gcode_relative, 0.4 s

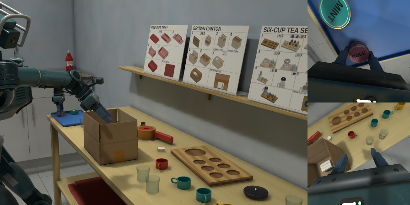R 508 -257 252, 67 0 -74, -1 -100 -1, 70. L 195 764 27, 5 -2 -100, -17 -98 1, 56. Base. Camera 498 -1659 616, 14 97 -21, 99 -14 1

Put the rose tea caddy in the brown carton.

T2 G91 G1 X2.3 Y-4.2 Z36.4 A0.0 B-0.1 C-0.2 S54.0
